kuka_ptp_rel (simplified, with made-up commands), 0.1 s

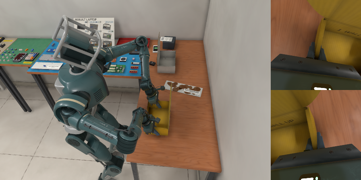R joints 87 24 -119 112 42 -69 107, 451 -71 21, 51 0 -86, -1 -100 -1, 9. L joints 94 37 -124 116 49 -60 96, 450 149 27, 42 0 -91, -1 -100 0, 9. Torso joints 387. Base. Camera 506 -780 1099, -16 70 -70, 99 15 -8

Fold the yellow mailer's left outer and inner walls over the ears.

R: PTP_REL {A1 -0.28, A2 -0.09, A3 -0.12, A4 -0.25, A5 -0.28, A6 0.13, A7 0.09}
R: GRIP(0.0)
L: PTP_REL {A1 -1.60, A2 -0.32, A3 -0.37, A4 0.03, A5 -3.88, A6 -0.80, A7 2.39}
L: GRIP(8.7)
SET_torso({t1 2.2})
